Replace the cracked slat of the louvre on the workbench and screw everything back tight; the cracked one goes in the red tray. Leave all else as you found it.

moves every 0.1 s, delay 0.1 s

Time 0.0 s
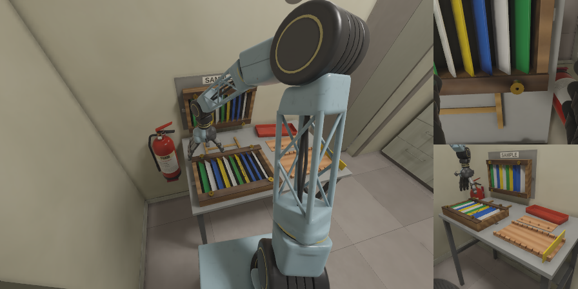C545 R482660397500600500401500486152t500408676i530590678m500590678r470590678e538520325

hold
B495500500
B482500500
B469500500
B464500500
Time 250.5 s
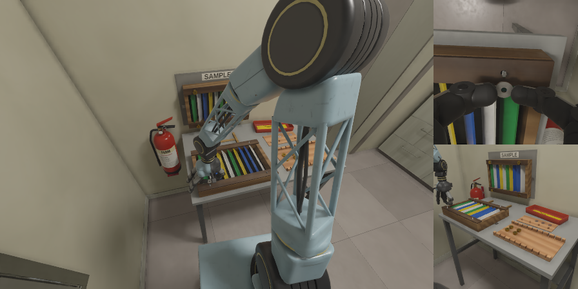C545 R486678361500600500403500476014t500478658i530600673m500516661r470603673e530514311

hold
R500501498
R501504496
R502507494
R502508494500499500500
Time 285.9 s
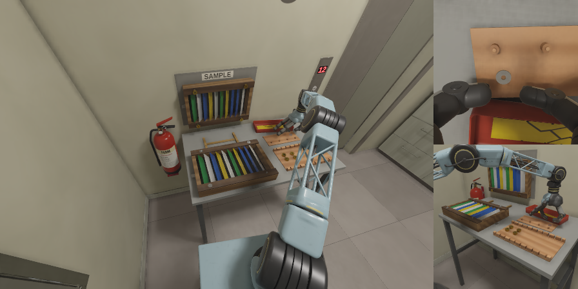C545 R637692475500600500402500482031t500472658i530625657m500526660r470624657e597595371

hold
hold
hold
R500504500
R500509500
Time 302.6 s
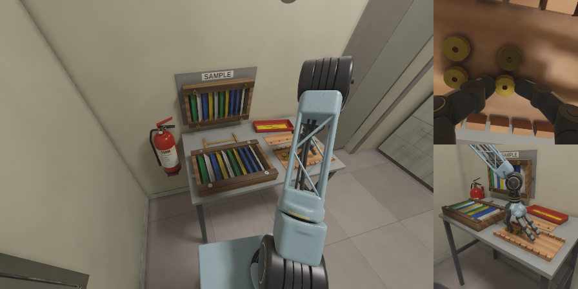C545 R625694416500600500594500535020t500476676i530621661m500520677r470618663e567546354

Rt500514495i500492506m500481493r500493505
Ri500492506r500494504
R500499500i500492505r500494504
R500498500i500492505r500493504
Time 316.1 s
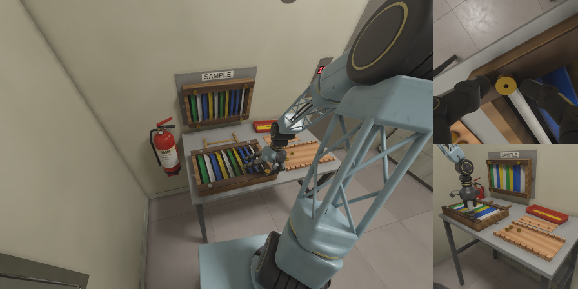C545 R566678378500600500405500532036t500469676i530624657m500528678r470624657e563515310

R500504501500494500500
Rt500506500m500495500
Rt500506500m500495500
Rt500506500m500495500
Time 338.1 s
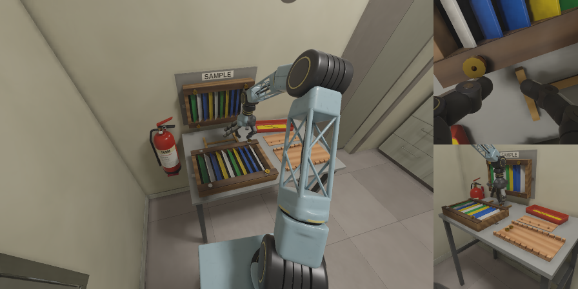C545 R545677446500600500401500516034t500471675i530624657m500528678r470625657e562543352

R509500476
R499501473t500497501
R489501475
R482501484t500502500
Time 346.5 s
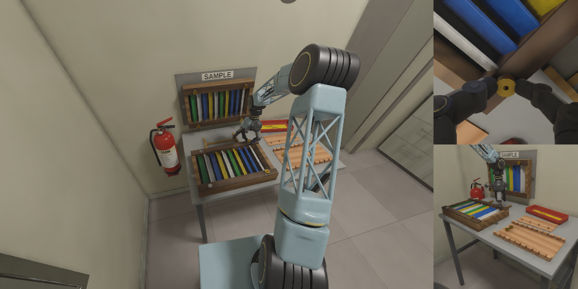C545 R551679439500600500419500558019t500478675i530600675m500520677r470596676e559539348

R500498500500527500500
R500498500500535500500
R500498500500536500500
R500498500500535500500
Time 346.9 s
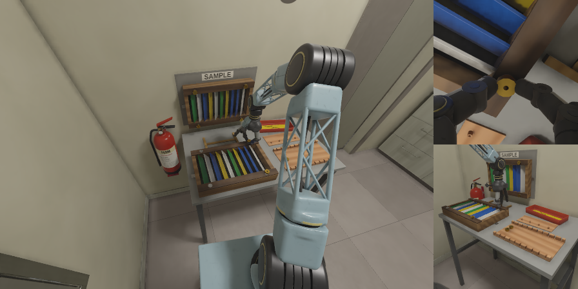C545 R551679440500600500444500583019t500478675i530600675m500520677r470596676e554538348

R500498500500533500500
R500498500500521500500
R500498500500509500500
hold
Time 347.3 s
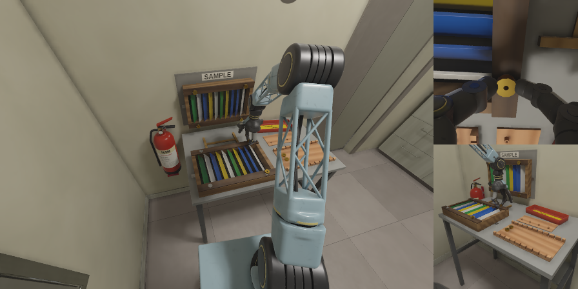C545 R551679440500600500478500598019t500478675i530600675m500520677r470596676e550538349

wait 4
R501497500
hold
hold
R500497500500514500500
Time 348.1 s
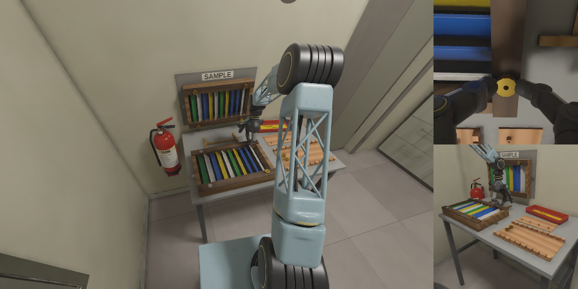C545 R551679440500600500478500598019t500478675i530600675m500520677r470596676e550538349

R500498500500528500500
R500498500500535500500
R501497500500535500500
R501497500499536500500
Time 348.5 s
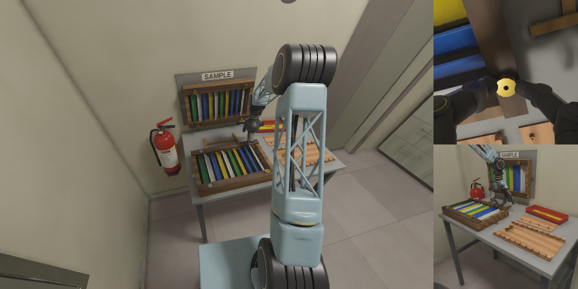C545 R551679440500600500519500598019t500478675i530600675m500520677r470596676e545537349

R501498500499534500500
R501498500500522500500
hold
R501497499500502500500
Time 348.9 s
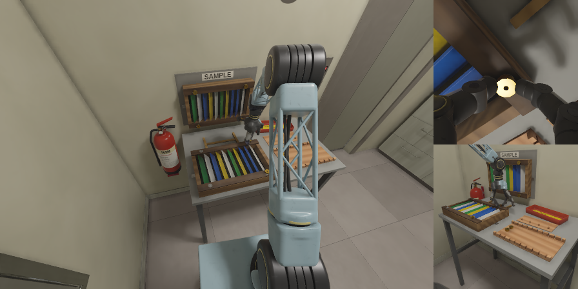C545 R551679440500600500549500587020t500478676i530600675m500521677r470596676e541538349

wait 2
Rt500516494m500476490r500499500
Rt500499500m500499500r500499500
Rm500501500r500501500
R501497500r500501500
Rt500500499m500500499
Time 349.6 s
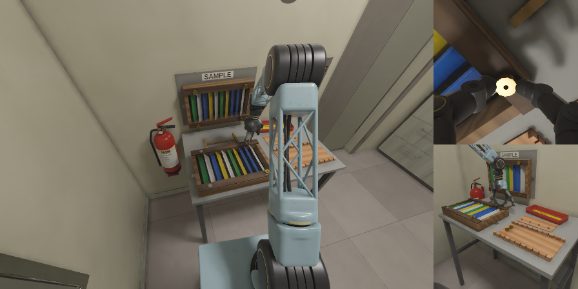C545 R551678440500600500549500587025t500475676i530600675m500523678r470596676e541537349

Rm500500499
R500499499t500496499i500502499m500504499r500501499
R500497499t500493499i500513492m500507500r500515492
R500493499t500493500i500514491r500517490
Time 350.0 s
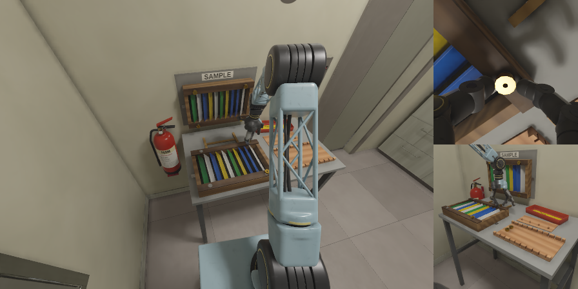C545 R551678440500600500550500587028t500473675i530601674m500524677r470596676e541537349

R501489499t500496501i500513491m500504501r500516490
R506486498500503500500i500512491r500511492
R514485496500507500500i500511491r500512490
R526487492500512500500i500509492r500510492
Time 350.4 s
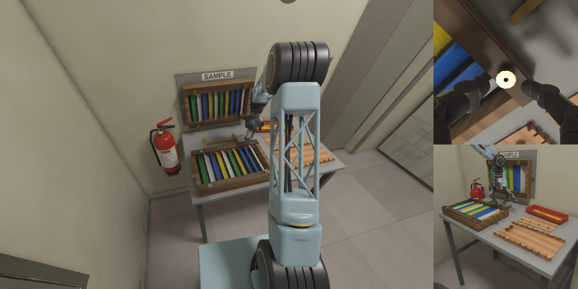C545 R553672439500600500553500585039t500468676i530619662m500530678r470617663e542535346

R537489489500517500500r500507494
R549494485500523500500r500504497
R557497483499527500500i500502499
R563499481499529500500
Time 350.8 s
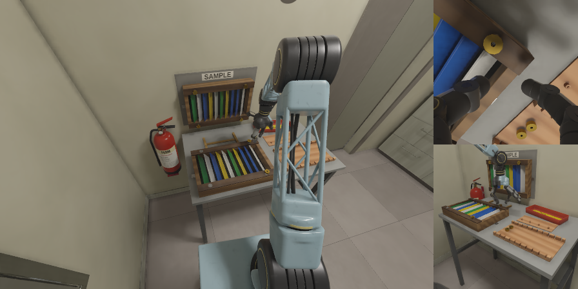C545 R568670434500600500572500569039t500468676i530624657m500530678r470625657e546532343

R564500481500530500500
R560502482500528500500
R554506484500525500500
R544512487500521499500
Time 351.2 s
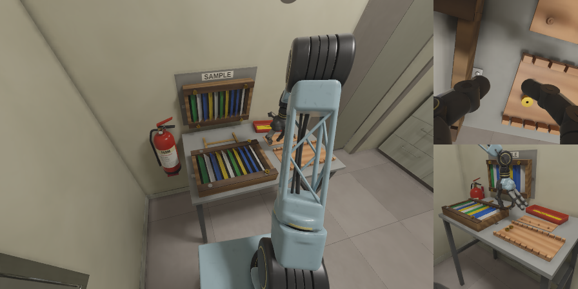C545 R592670427499600500593501536039t500468676i530625657m500530678r470625657e553533343

R534518490500516499500
R523525493500511499500
R515529496500507500500
R509527497500504500500
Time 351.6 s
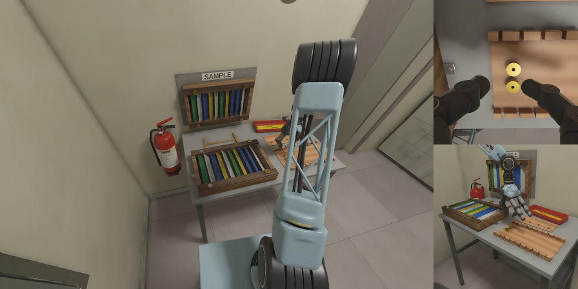C545 R605678423500600500599500515039t500468676i530625657m500530678r470625657e557537347

R506522498500503499500
R504516498
R502511499500501500500
R501505499
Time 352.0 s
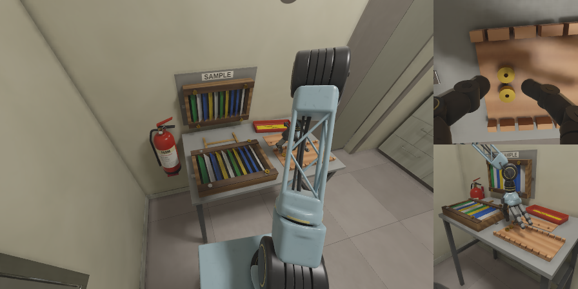C545 R608687422500600500599500511039t500468676i530625657m500530678r470625657e559541350

hold
R499500500
hold
hold
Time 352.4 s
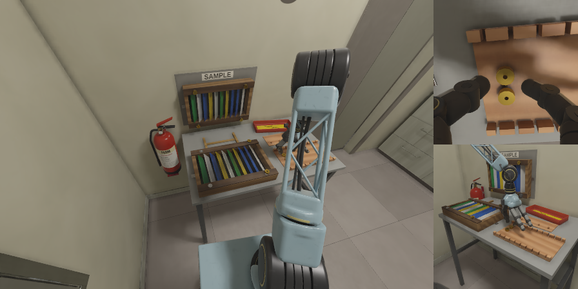C545 R608687422500600500599500511039t500468676i530625657m500530678r470625657e559541350

hold
hold
R500501500
hold
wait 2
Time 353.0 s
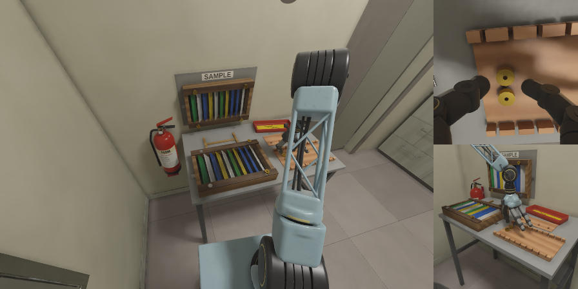C545 R608687422500600500599500511039t500468676i530625657m500530678r470625657e559541351

R500504500
R500509500
R500514500e505506504
R500515500e505506505
R500511500e504505504
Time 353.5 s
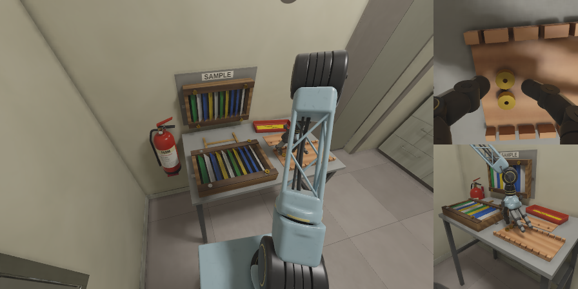C545 R608691422500600500599500511039t500468676i530625657m500530678r470625657e561543352

R500507500
hold
hold
hold
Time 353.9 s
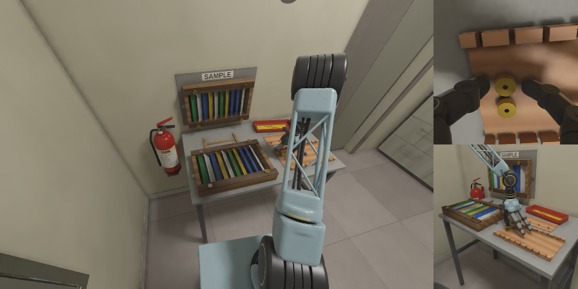C545 R608694422500600500599500511039t500468676i530625657m500530678r470625657e561544353

Rt500503500m500498500
R500501500t500506500m500495500
Rm500495500
Rt500506500m500495500
Rt500506500m500495500
Rt500506500m500495500
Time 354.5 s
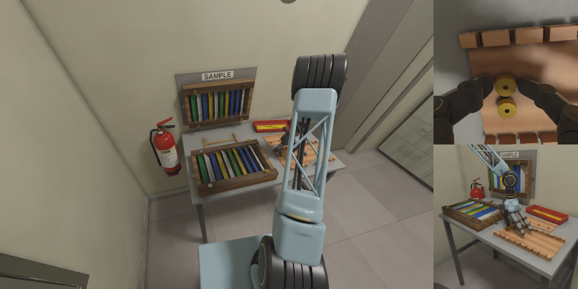C545 R608694422500600500599500511028t500473676i530625657m500525678r470625657e561544353

Rt500506500m500495500
Rt500503499m500496499
Rt500508497i500497502m500489496r500497502
Rt500513494i500493506m500481492r500493506
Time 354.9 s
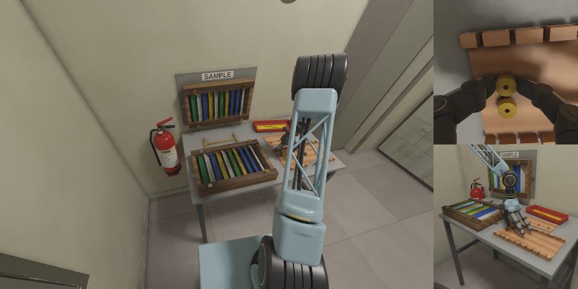C545 R608694422499600500599501511023t500476677i530625657m500522679r470625657e561544353

Rt500514494i500490508m500480491r500492507
Rt500514495i500492506m500479492r500492506
Ri500494504r500492506
Ri500497502r500492506
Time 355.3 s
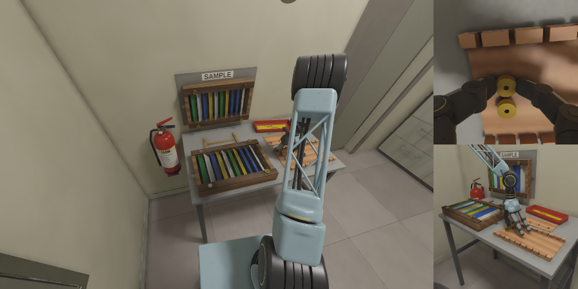C545 R608694422500600500599500511020t500478675i530608670m500521678r470614666e561544353

Rr500492505
R500499500r500492505
R500498500
R500495500i500503498r500494503
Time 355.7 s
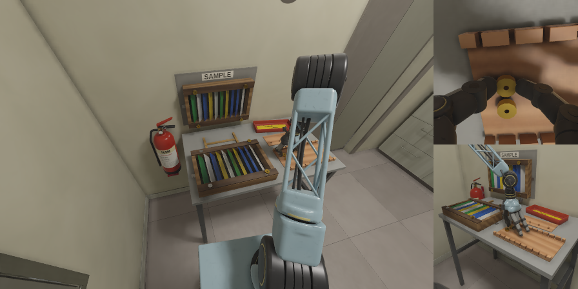C545 R608694422500600500599500511020t500478675i530605672m500521678r470606671e561544353

R500490499
R500484499r500495503
R500479500r500495502
R500475501
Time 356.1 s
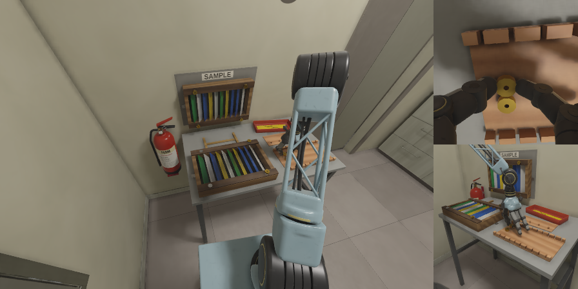C545 R608690422500600500599500511020t500478675i530606672m500521678r470601674e560541351

R500473500
R500471500r500497501
R498471500500499500500
R494474500500493500500
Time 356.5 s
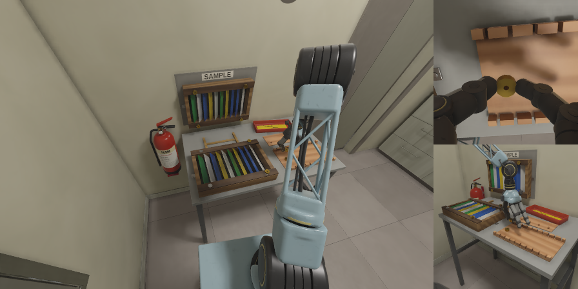C545 R608679422500600500599500511020t500478675i530606672m500521678r470596675e558536346

R487478499500486500500
R477484499500476500500
R467490499499465500500
R459494499499456500500
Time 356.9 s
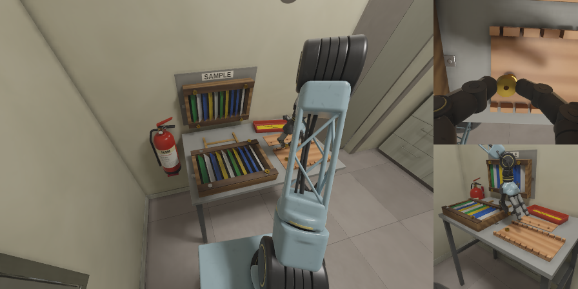C545 R601671422500600501594500535020t500478675i530606672m500521678r470595676e556531340

R454497498500450500500
R451499498500447500500
R450500498500445500500
R450500499500445500500
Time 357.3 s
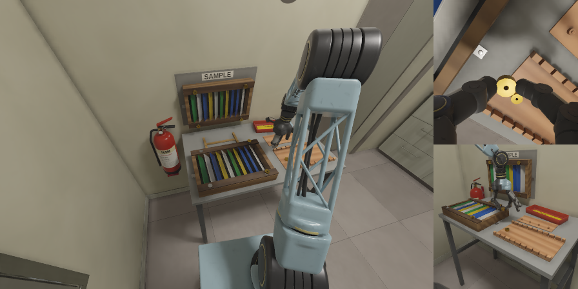C545 R583670421500600500549500587020t500478675i530606672m500521678r470595676e555527335

R450500498500445501500
R450500498500446501500
R450500498500446500500
R449500498500446500500
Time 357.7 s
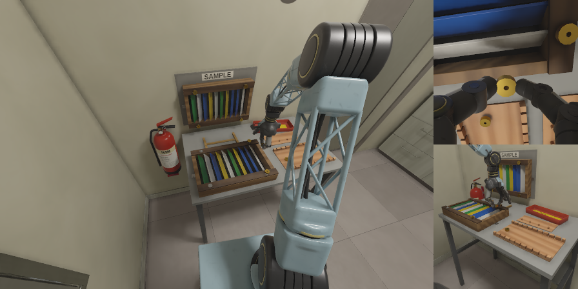C545 R560670421500600500466500594020t500478675i530606672m500521678r470595676e554526332

R449499498500445500500
R450500499500445500500
R451500498500445501500
R450500498499446501500
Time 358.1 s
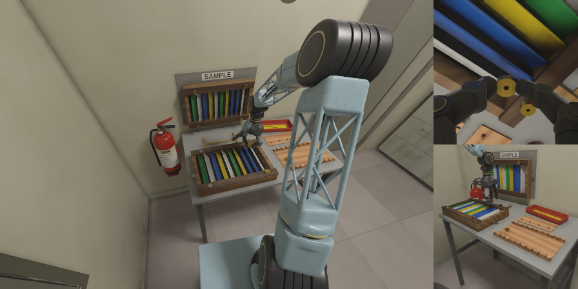C545 R540670420500600500410500544020t500478675i530606672m500521678r470595676e554526333

R451500498500446500500
R450500498500445500500
R449500498500445501500
R450499498500446501500
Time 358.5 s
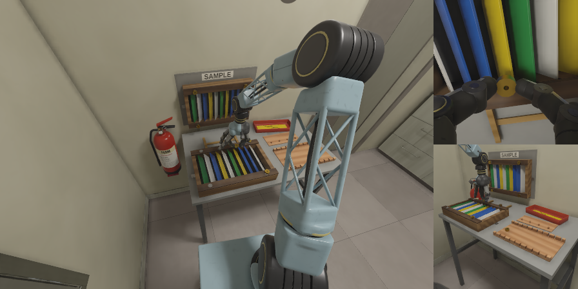C545 R523670420500600500402500479020t500478675i530606672m500521678r470595676e554528337

R450500498500446501500
R450500498500446500500
R450500498500445501500e503516520
R450500499500445501500e503518521
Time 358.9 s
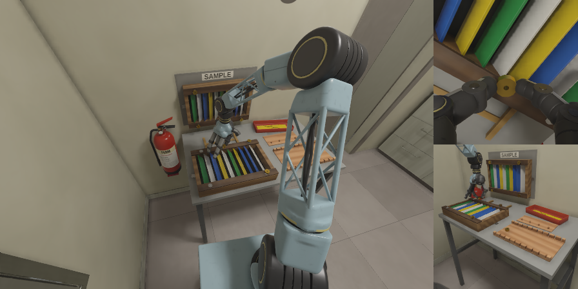C545 R502670419501600499444500417020t500478675i530606672m500521678r470595676e554533343

R450500498501446501500e501519522
R451501498501447501500
R453502498500449500500
R460505498500456500500
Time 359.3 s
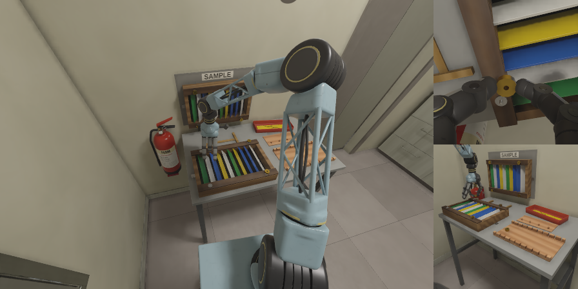C545 R481670419500600500524499403020t500478675i530606672m500521678r470595676e554542352

R467506499500465501500
R477507499500475501500
R487506500500485501500
R493505499501493500500
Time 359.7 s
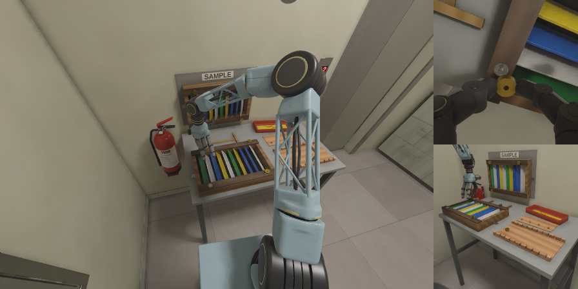C545 R471672419500600499558499418020t500478675i530606672m500521678r470595676e551548359

hold
hold
R501499500500500501500
hold
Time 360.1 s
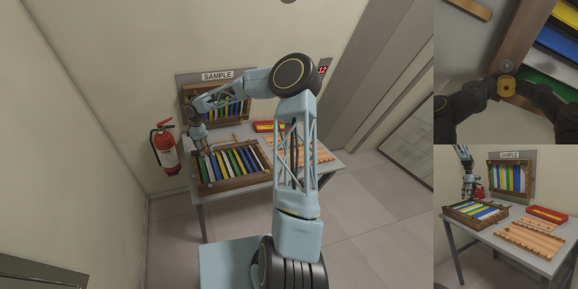C545 R470673419500600500561500420020t500478675i530606672m500521678r470595676e551548359

hold
hold
R501502501
R504504503
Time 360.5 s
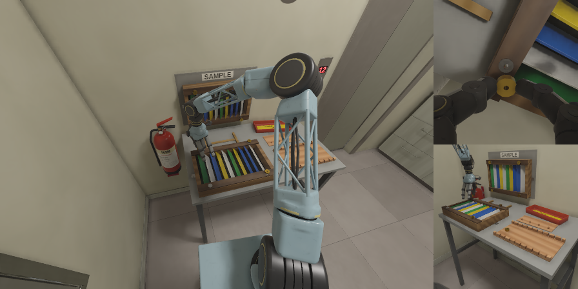C545 R470673419500600500561500421020t500478675i530606672m500521678r470595676e552548359

R506506506t500512496i500502499m500478491
R507507506
R505506504
R502504502500500499500
